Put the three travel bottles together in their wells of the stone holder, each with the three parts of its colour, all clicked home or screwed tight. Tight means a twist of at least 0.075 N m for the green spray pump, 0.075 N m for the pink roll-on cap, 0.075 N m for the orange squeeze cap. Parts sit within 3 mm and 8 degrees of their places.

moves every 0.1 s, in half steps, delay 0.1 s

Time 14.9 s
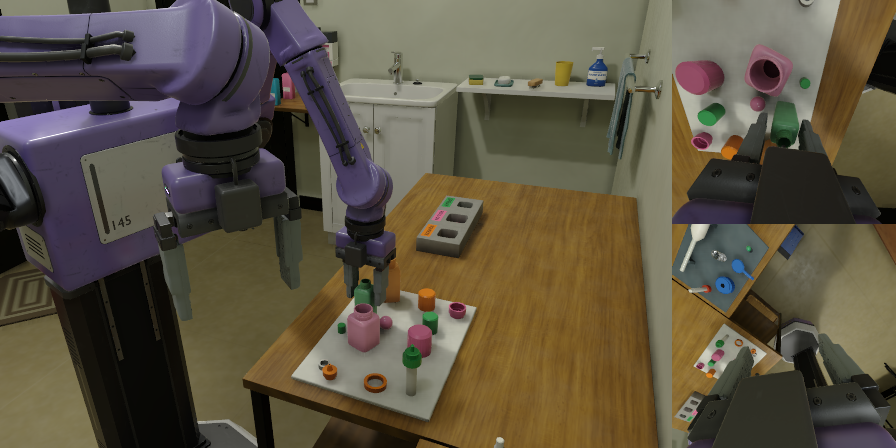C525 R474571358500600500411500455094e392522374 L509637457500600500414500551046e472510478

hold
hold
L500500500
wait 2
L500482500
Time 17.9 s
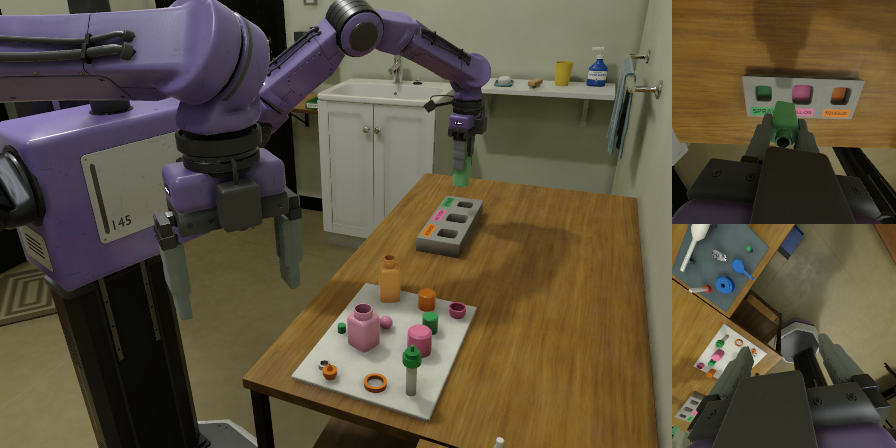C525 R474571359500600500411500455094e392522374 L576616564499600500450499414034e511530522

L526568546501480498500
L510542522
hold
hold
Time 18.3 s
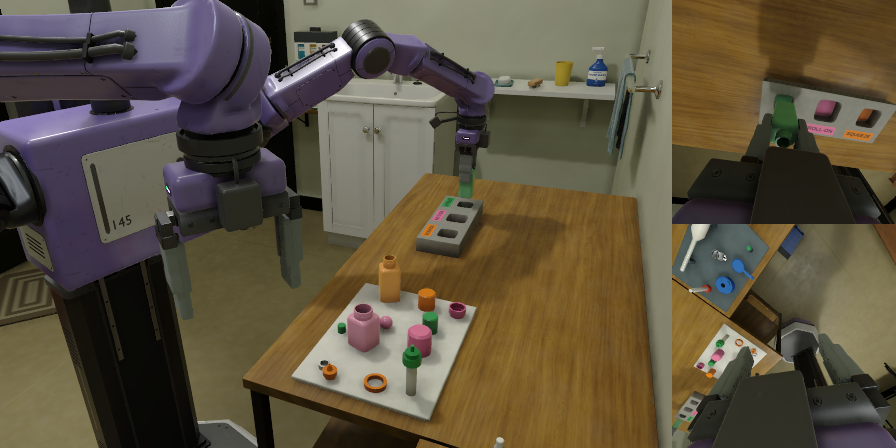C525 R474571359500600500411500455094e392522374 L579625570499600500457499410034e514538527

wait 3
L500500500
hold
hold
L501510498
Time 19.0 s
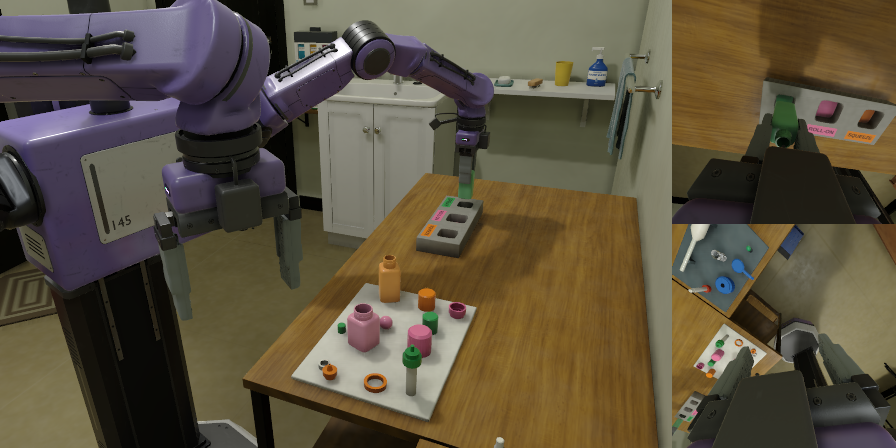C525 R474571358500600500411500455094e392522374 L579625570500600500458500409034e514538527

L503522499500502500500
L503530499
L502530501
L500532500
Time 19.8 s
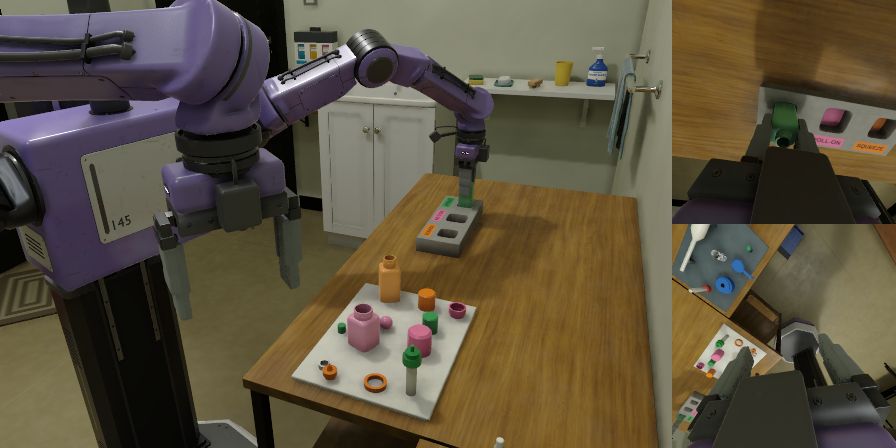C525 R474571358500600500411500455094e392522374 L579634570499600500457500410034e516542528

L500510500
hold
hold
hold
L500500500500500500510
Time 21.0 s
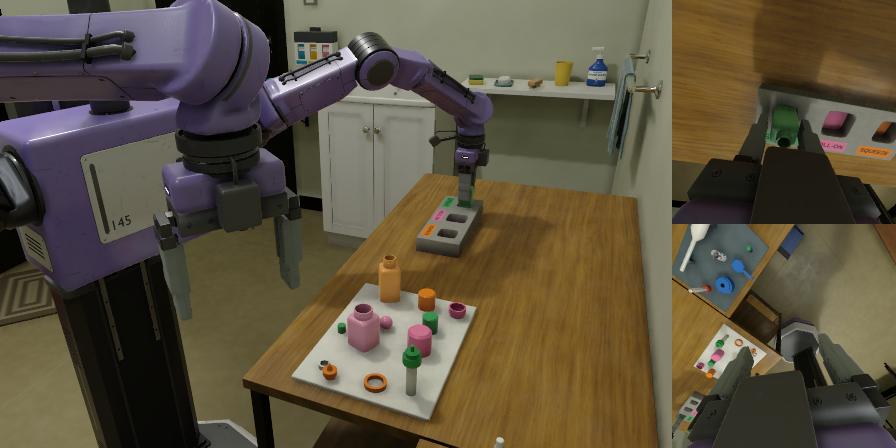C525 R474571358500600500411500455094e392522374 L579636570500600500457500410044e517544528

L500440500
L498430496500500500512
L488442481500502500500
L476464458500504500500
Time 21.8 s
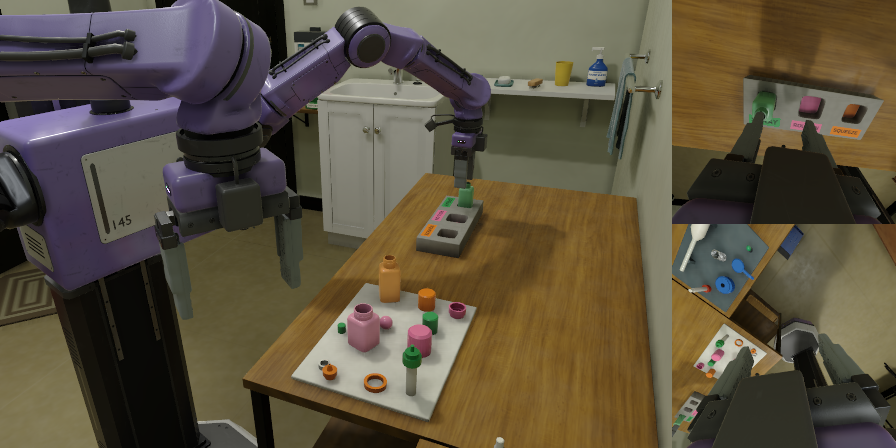C525 R474571359499600500411500455094e392522374 L574624559500600500454500411056e511530519

L414496351501512503500
L414498351499512502500
L414500351499512502500
L413500350499512502500e420460412
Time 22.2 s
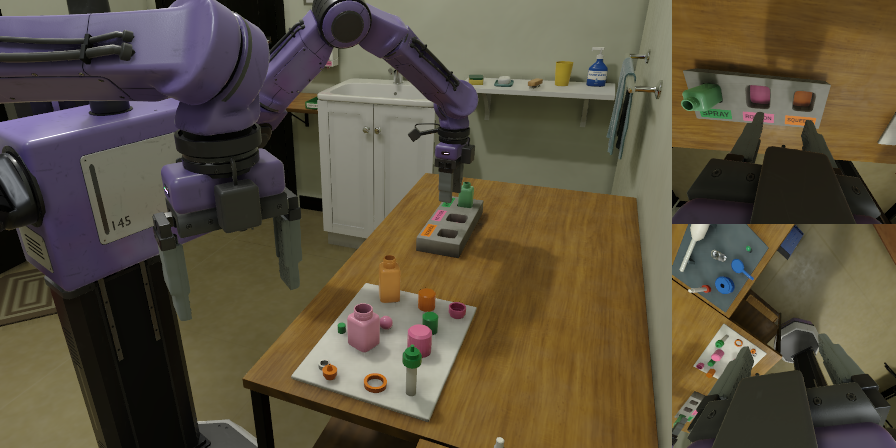C525 R474571358500600500411500455094e392522374 L561623535500600500448501414056e501519503

L414500348499512502500e417468413
L414500348499512502500e415476416
L415500346499512502500
L414500348499512502500
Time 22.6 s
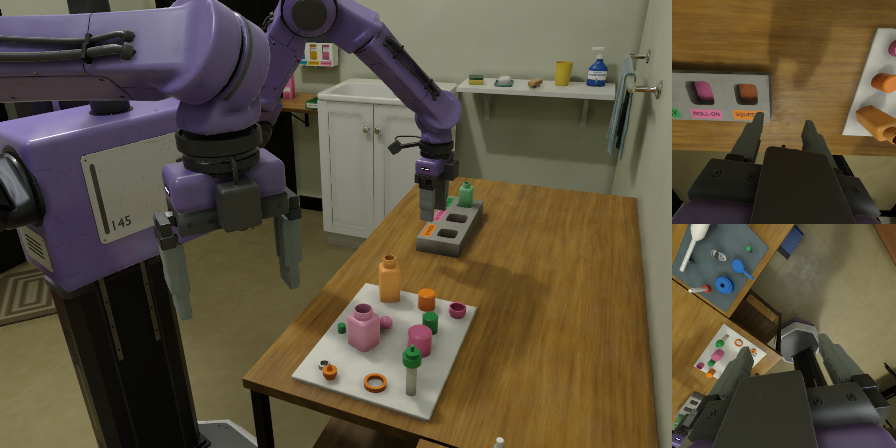C525 R474571358500600500411500455094e392522374 L547623511500600500443501418056e487513488

L414502348499512502500
L414502348499512502500e415488463
L414504348499512502500e432484489
L414502348499512502500e449478511
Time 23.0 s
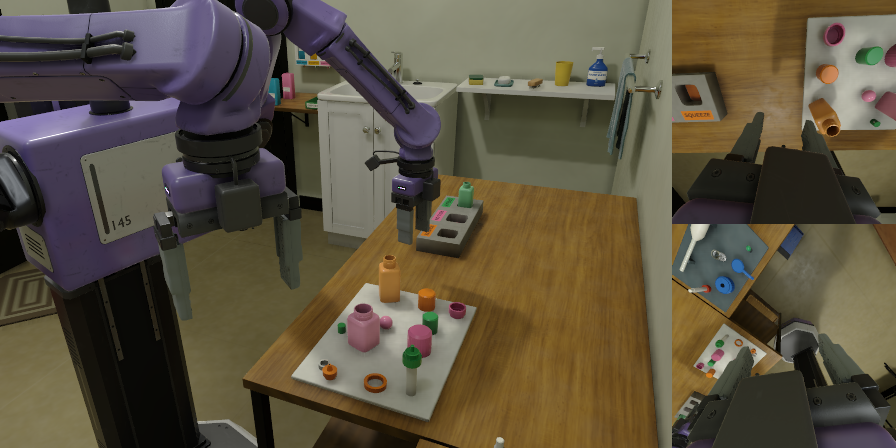C525 R474571358500600500411500455094e392522374 L533623486500600501438501422056e472510478

L415502346497512501500e467480520
L416502348497514501500e483486520
L420504350497512501500e501492514
L424504359497512501500e514498508
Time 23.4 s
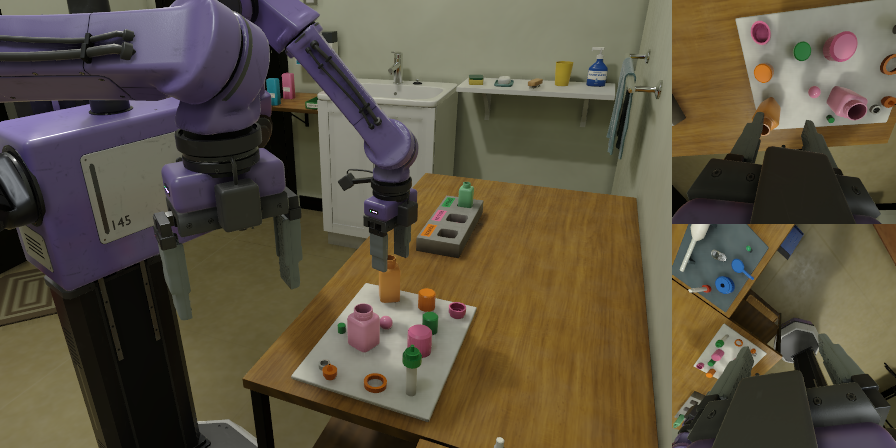C525 R474571359500600500411500455094e392522374 L519623462500600501432501426056e464508479

L438504386496508502500e520502502
L454506417496506502500e514506497
L475504452
hold
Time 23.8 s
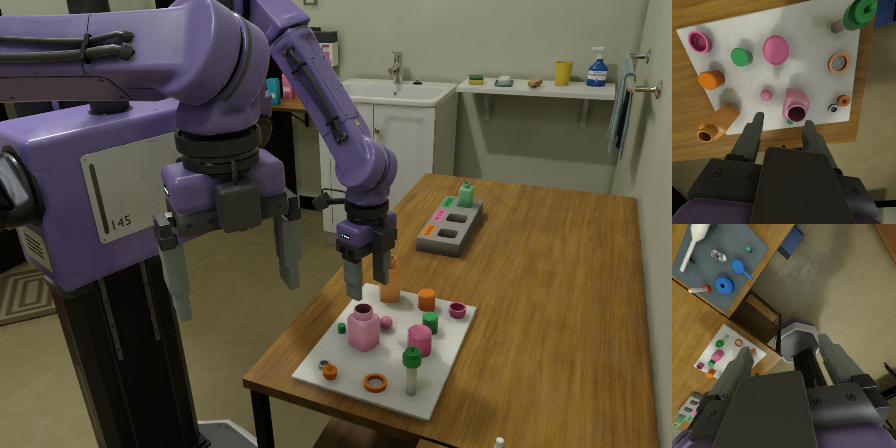C525 R474571358500600500411500455094e392522374 L508624442500600501428501430056e465508479

hold
L498500496
hold
hold
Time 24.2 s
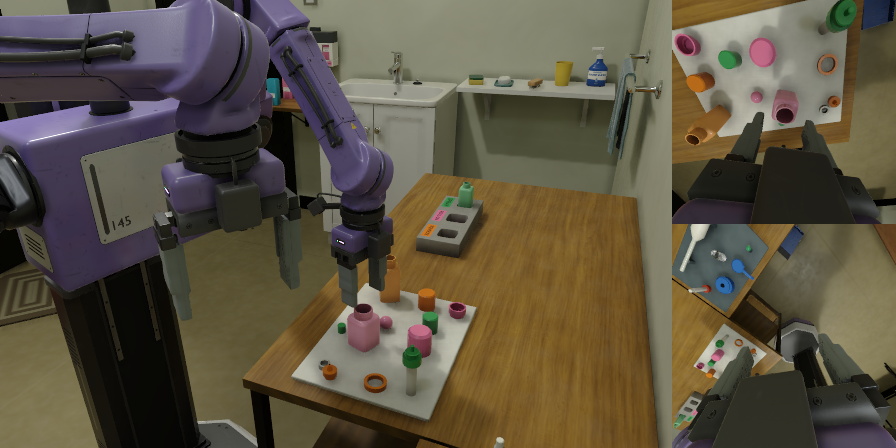C525 R474571358500600500411500455094e392522374 L507625439500600500428500431056e466508479

hold
hold
L500510500500502500500
L500526500
L499550497
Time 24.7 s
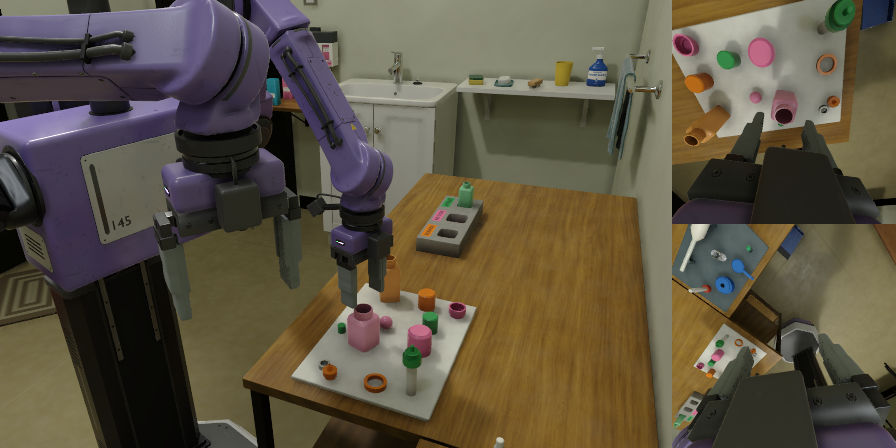C525 R474571359500600500411500455094e392522374 L507626439500600500427500431056e467509478

L499566497500502500500
L500566500
L500554500
L499538502
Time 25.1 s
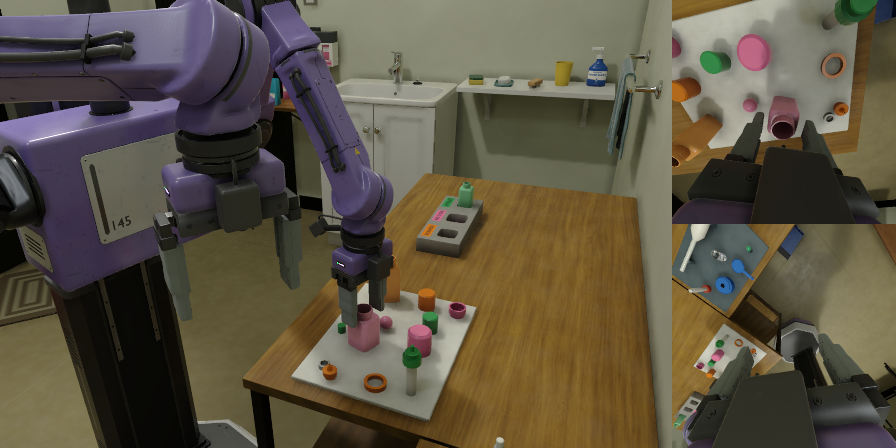C525 R474571358500600500411500455094e392522374 L507635439499600500427500432056e470512474

L499528502
hold
L500508500
hold
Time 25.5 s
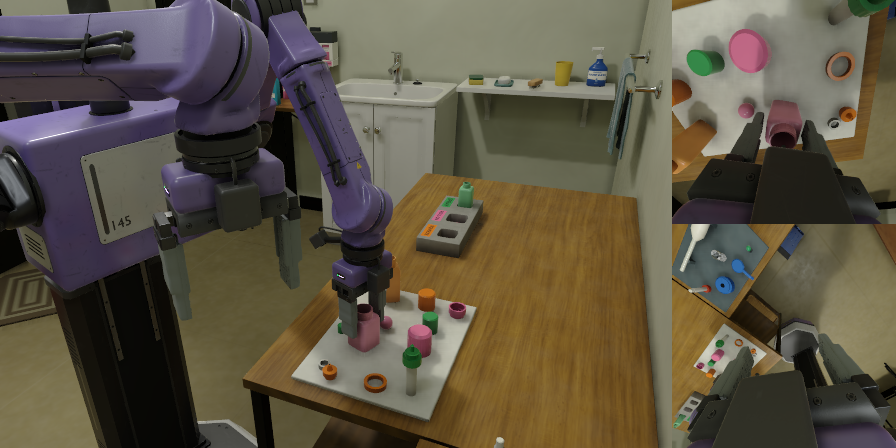C525 R474571358500600500411500455094e392522374 L507640439499600500427500432056e473515472

hold
L500500500500500500485
hold
hold
hold
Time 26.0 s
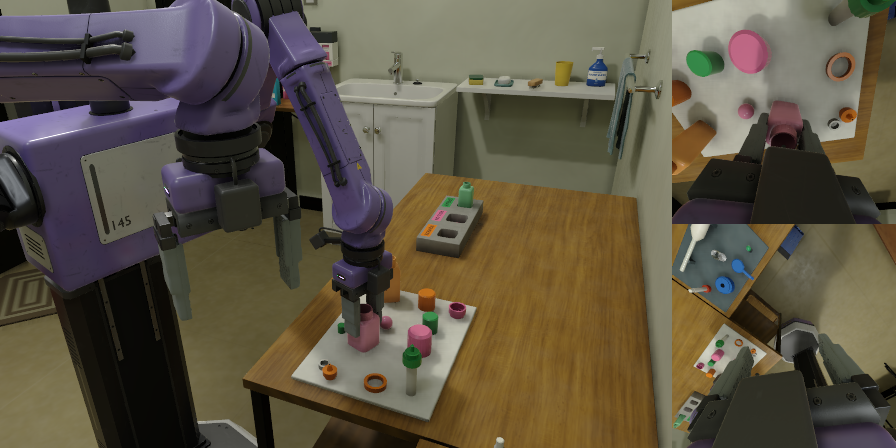C525 R474571358500600500411500455094e392522374 L507640439500600500427500432044e473515472

L500500500500500500496
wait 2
L500484500
L501466503
L510432515500498500500
L519406535500496500500
L535392563500494500500
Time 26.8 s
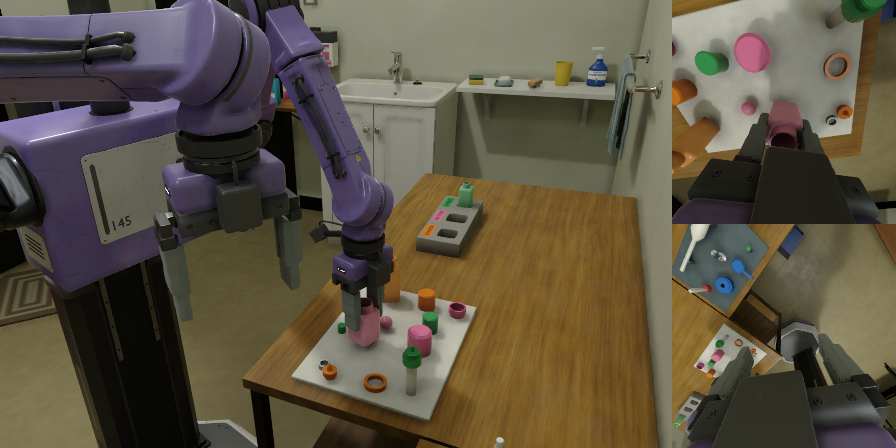C525 R474571358500600500411500455094e392522374 L507635439500600500427500432044e471513474

L548394587500492500500
L561410609502490501500
L569424623502488501500
L574440630502486501500
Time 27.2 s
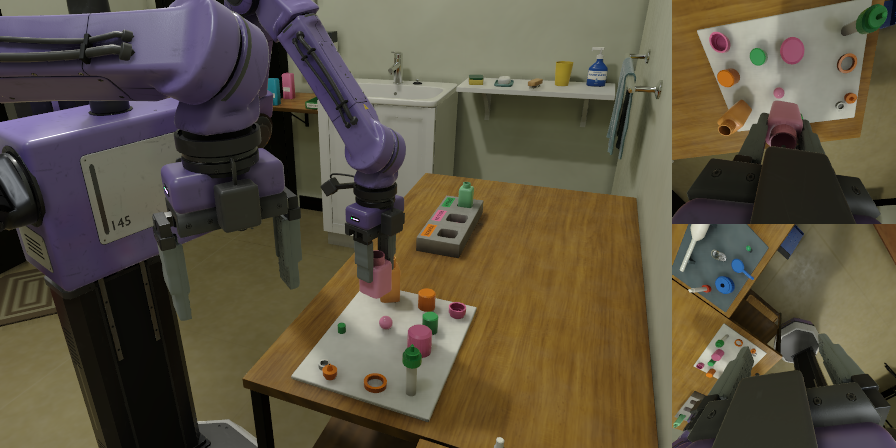C525 R474571358500600500411500455094e392522374 L514618452500600499430499429044e467504489

L575452636503486499500e505484566
L578464638503486499500e513490559
L579472640503486499500e520496552
L581480642501486498500e528502542
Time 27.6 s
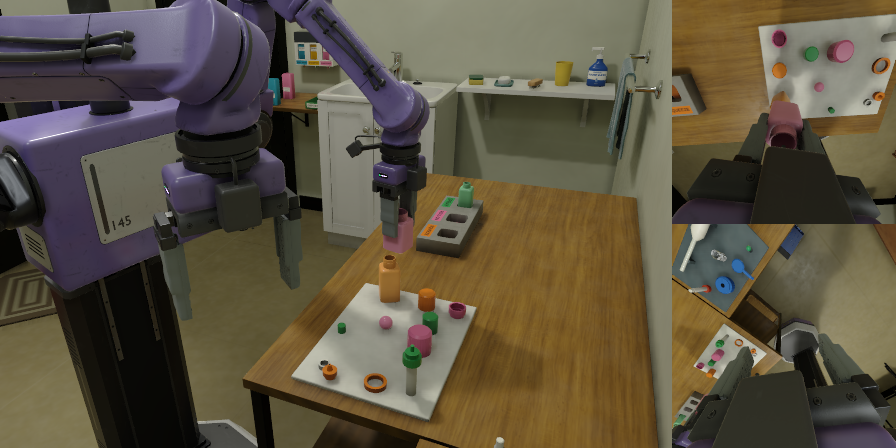C525 R474571358500600500411500455094e392522374 L526609473500600500435499424044e468501501

L580488643501486498500e530508516
L582494644503486499500e539514486
L582498644503486499500e550522471
L583504643503486499500e563526489
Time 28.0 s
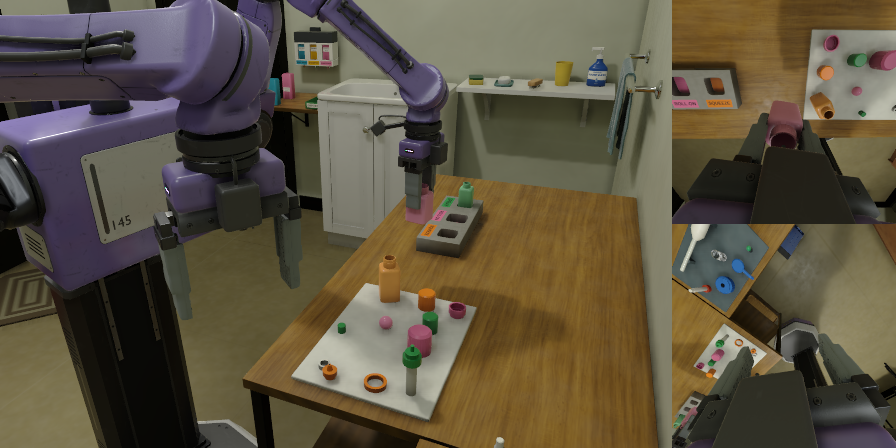C525 R474571359500600500411500455094e392522374 L539607496499600499442499419044e473502506

L583510643501486498500e573530518
L582520644501486498500e580536545
L580530643501486498500
L579542640503486499500
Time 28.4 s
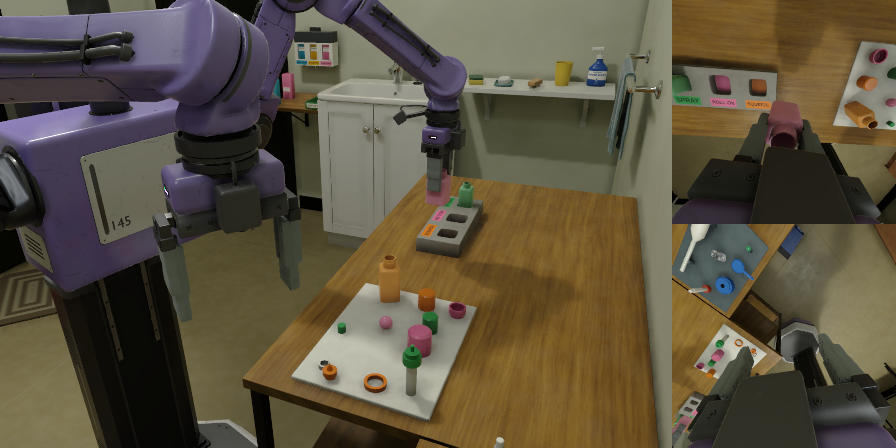C525 R474571358500600500411500455094e392522374 L553608519499600499448499414044e484506508

L576554634503488499500
L568570620504488498500
L554582600
L537578571502494497500
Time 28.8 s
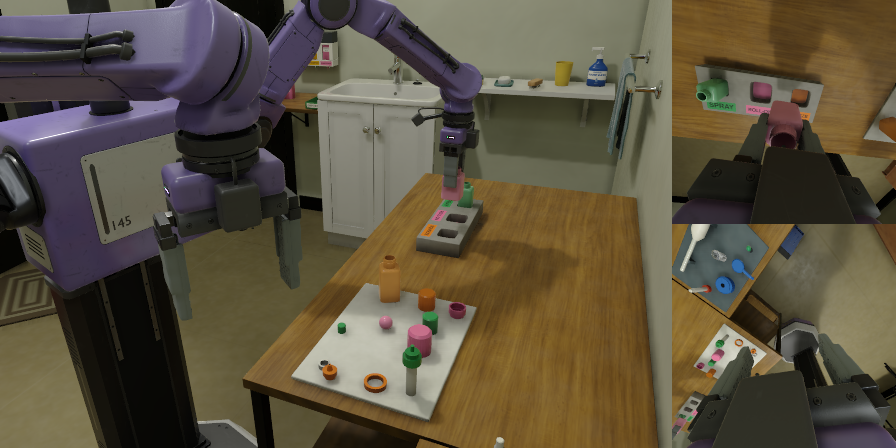C525 R474571358500600500411500455094e392522374 L565616540499600499455499411044e498516519

L520562540501496498500
L510538518
L503518507
hold
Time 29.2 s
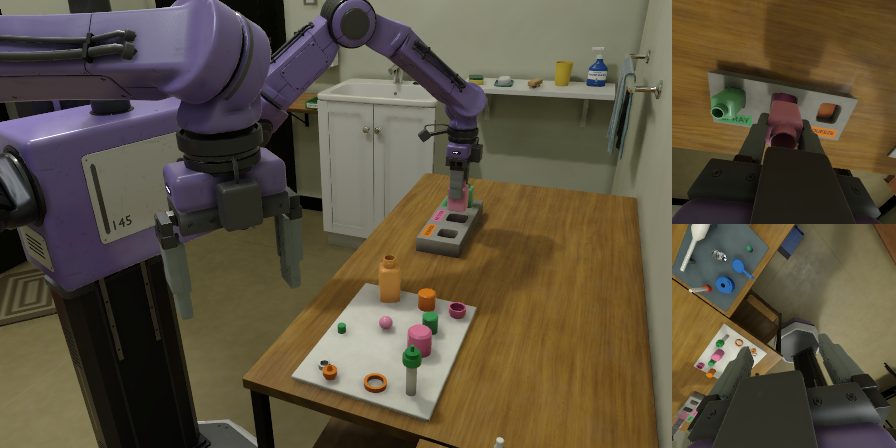C525 R474571359500600500411500455094e392522374 L570627549500600499457499410044e505524525

hold
hold
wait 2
L499510497
L499520497
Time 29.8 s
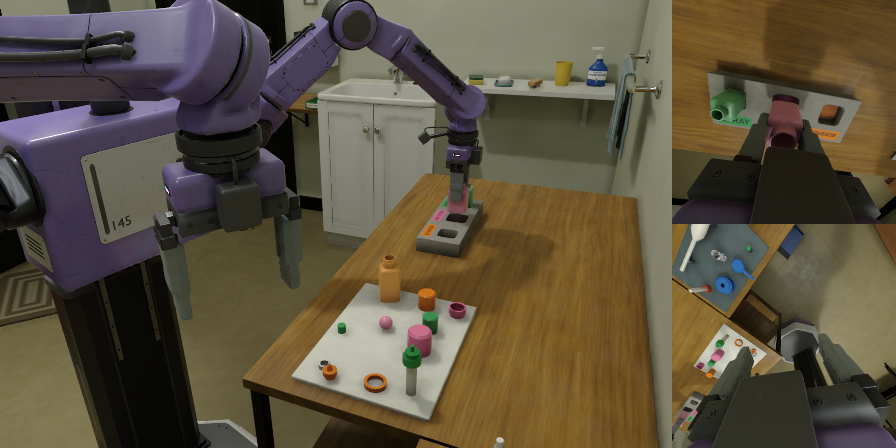C525 R474571358500600500411500455094e392522374 L570628550500600500457500410044e506524525

L501528498500502500500
L501530498
L500532500
L500534500
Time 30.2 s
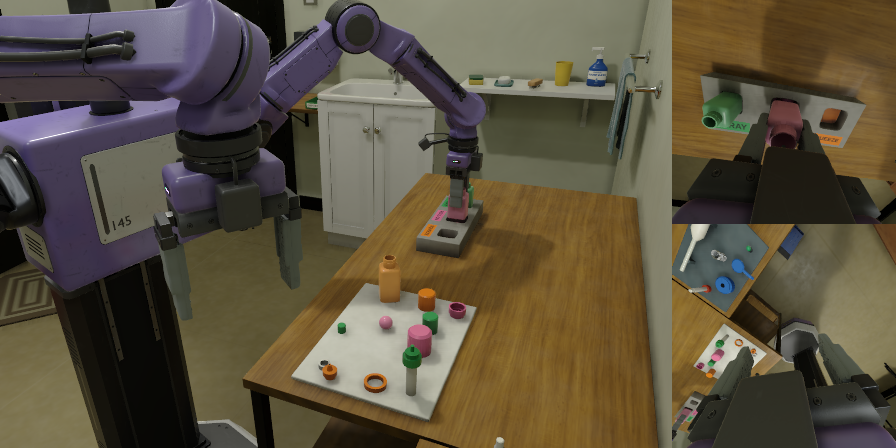C525 R474571359500600500411500455094e392522374 L570632549500600500457500410044e507526525

L500534500
L500530500
L497522501
hold
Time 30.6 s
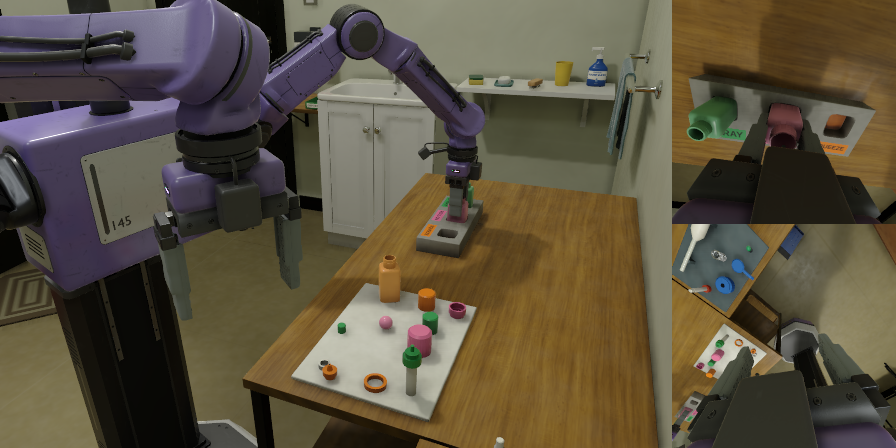C525 R474571358500600500411500455094e392522374 L570638549500600500457500410044e509529526

hold
L500500500
hold
hold
L500500500500500500510
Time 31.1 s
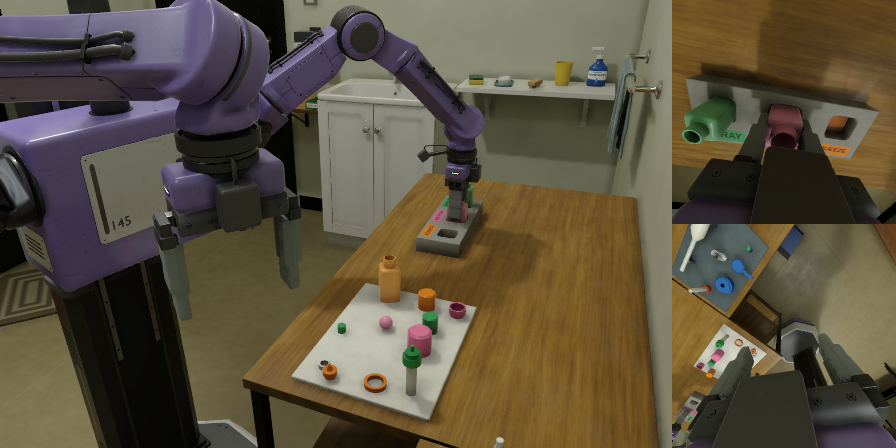C525 R474571358500600500411500455094e392522374 L570638549500600500457500410044e510530526

hold
hold
hold
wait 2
L500482500
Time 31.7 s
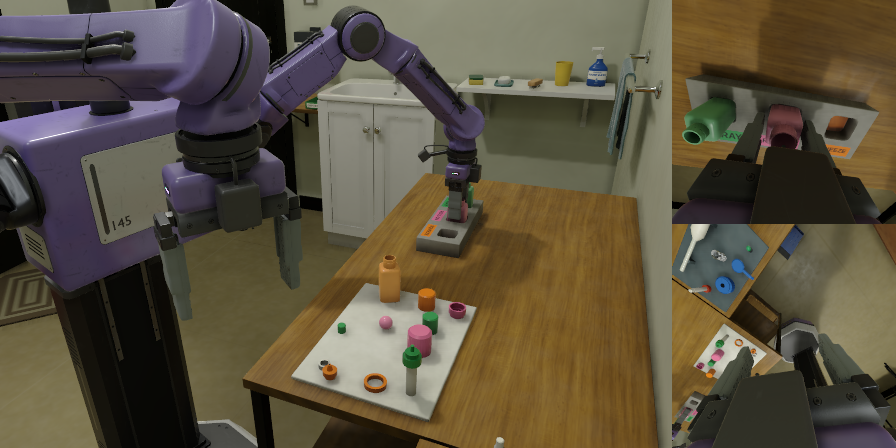C525 R474571358500600500411500455094e392522374 L570638549500600500457500410054e510530526

L500464500
L500442500
L498432496
L489440484500496500500
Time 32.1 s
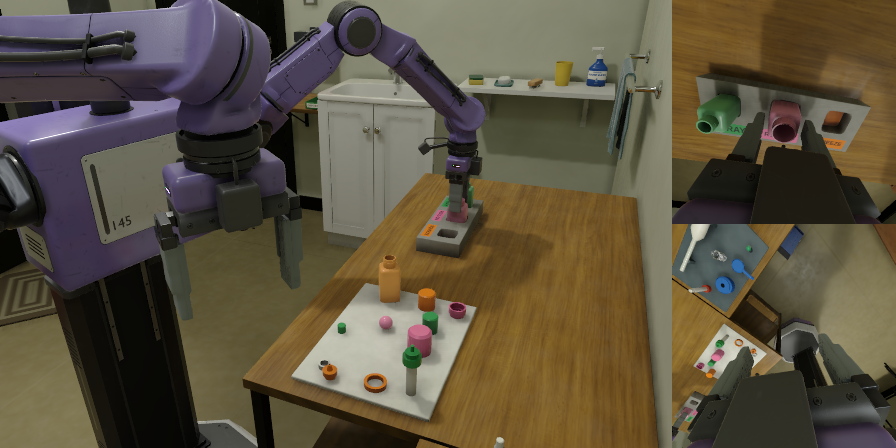C525 R474571359500600500411500455094e392522374 L570633549500600500457500410054e508527526

L477458465500492500500
L455474431500486500500
L436482401500480500500
L421482376500476500500e445444409
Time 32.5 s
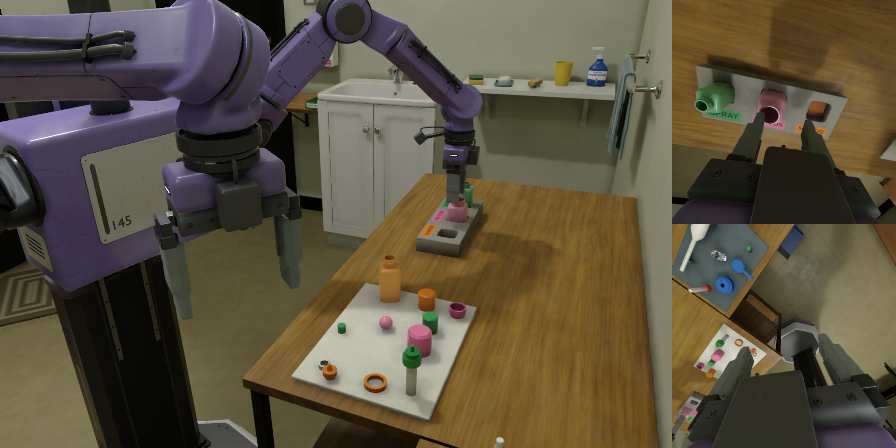C525 R474571359500600500411500455094e392522374 L566626542500600500461500408054e503521522

L411482365502472501500
L406484360501472503500
L406486360499472502500
L406488360499472502500
